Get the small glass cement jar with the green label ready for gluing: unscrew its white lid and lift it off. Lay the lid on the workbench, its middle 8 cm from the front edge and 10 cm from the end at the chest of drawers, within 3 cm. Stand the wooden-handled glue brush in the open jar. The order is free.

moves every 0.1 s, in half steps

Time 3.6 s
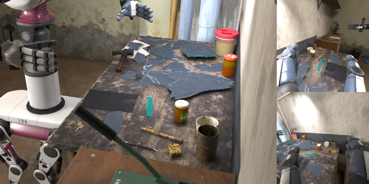C528 R433599496598507520519503402126t500425645i523574647m500574647r477574647e392519499 L496611634518509402402505483126t500576645i523426647m500426647r477426647e464554748

hold
R500506500e508506500 L500506500e498508502
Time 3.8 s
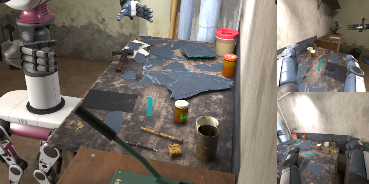C528 R433599496598507520519503402126t500425645i523574647m500574647r477574647e392519499 L496611634518509402402505483126t500576645i523426647m500426647r477426647e464554748

R500518500e522520500 L500518500e498528508
R502532500500500502500e534536500 L502534500500500502500e496548512
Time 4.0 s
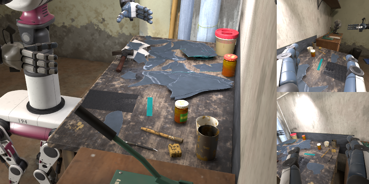C528 R433602496598507520519503402126t500425645i523574647m500574647r477574647e394521499 L496614634518509402402505483126t500576645i523426647m500426647r477426647e464557748

R504544500e538550496 L502546500e498560512
R502552500e534558492 L500552500e504562508
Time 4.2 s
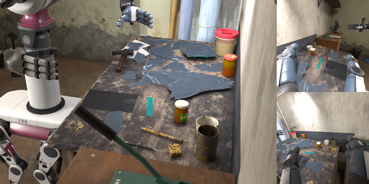C528 R433607496598508520519503402126t500425645i523574647m500574647r477574647e398526498 L497619634518509402402504483126t500576645i523426647m500426647r477426647e464563749

R500552498e534560492 L500552500500500502500e504562510
R502548498502500500500e538558494 L502550500e502562512
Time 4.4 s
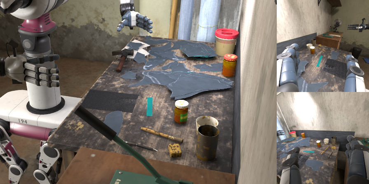C528 R433613495598508520519504402126t500425645i523574647m500574647r477574647e402533497 L497625634517509402402503483126t500576645i523426647m500426647r477426647e464570750

R502546500e540558494 L502548500e502562512
R500544502500500500500e540558492 L500544500e502560512
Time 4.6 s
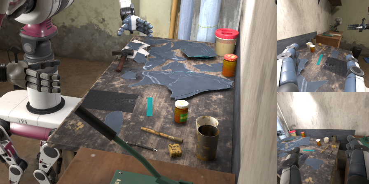C528 R433618496598509520519504402126t500425645i523574647m500574647r477574647e406539496 L497630634518509402402503483126t500576645i523426647m500426647r477426647e464577752

R500544500e538558492 L500542500e502558512
R500544500500500500500e536558490 L500542500e502558512
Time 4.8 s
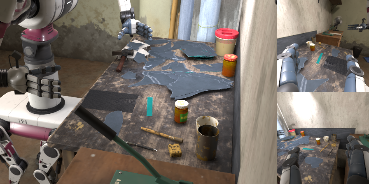C528 R433623496598509519519504402126t500425645i523574647m500574647r477574647e410545495 L497635634518509402402503483126t500576645i523426647m500426647r477426647e465583753

R500544500e530556488 L500544500e500560512
R500538500e514546486 L500538500e500556510
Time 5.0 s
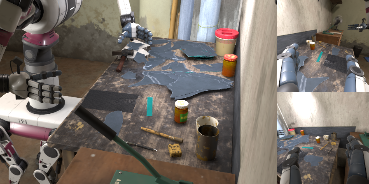C528 R433628496598509519519504402126t500425645i523574647m500574647r477574647e414552494 L497640634518510402402503483126t500576645i523426647m500426647r477426647e465590754

R498534500500500498500e504540484 L498534500e498552512
R498528500500500496500e506536488 L498524500500500498500e494550514
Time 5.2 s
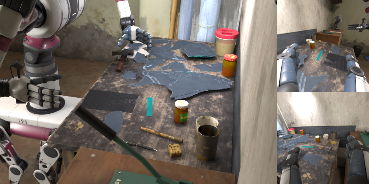C528 R433631496598508519519504402126t500425645i523574647m500574647r477574647e414556493 L497643634518510402402503483126t500576645i523426647m500426647r477426647e465595755

R498514500e508526494 L500510500500500496500e490538514
R498500500e502508498 L500498500e492518508
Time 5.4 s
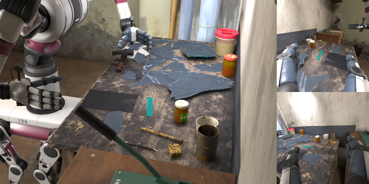C528 R433632496598508519519504402126t500425645i523574647m500574647r477574647e415559492 L497644634518509402402505483126t500576645i523426647m500426647r477426647e463600757

hold
hold
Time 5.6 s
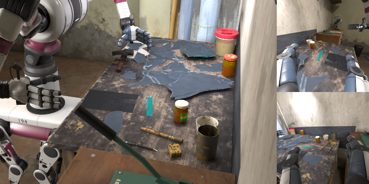C528 R432631496598507519519503402126t500425645i523574647m500574647r477574647e415558492 L496642634518509402402506483126t500576645i523426647m500426647r477426647e463600757

R500506500500500500500
hold
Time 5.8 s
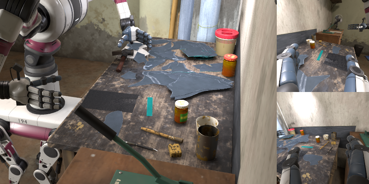C528 R433632496598507519519503402126t500425645i523574647m500574647r477574647e415559492 L497643634518509402402505483126t500576645i523426647m500426647r477426647e463600757

hold
L498500500
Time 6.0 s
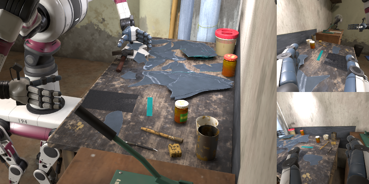C528 R432632496598507519519503402126t500425645i523574647m500574647r477574647e415559492 L496643634518509402402505483126t500576645i523426647m500426647r477426647e463600757

hold
hold
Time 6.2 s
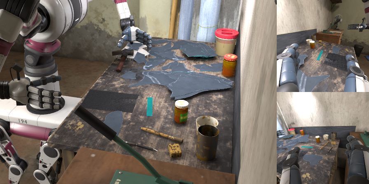C528 R433632496598507519519503402126t500425645i523574647m500574647r477574647e415559492 L496643634518509402402505483126t500576645i523426647m500426647r477426647e463600757

hold
hold
Rt500507500i500493500m500493500r500493500 L508506486t500492500i500508500m500508500r500508500
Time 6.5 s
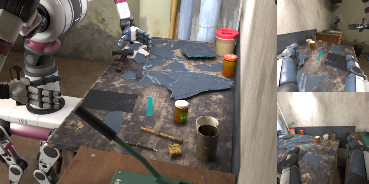C528 R433632496598507519519503402126t500425645i523573647m500573647r477573647e415559492 L497643634518509402402505483126t500576645i523426647m500426647r477426647e463600757

Rt500512500i500488500m500488500r500488500 L516510468500498500500t500488500i500512500m500512500r500512500
Ri500489500m500489500r500489500 L526514450500494502500t500489500i500511500m500511500r500511500
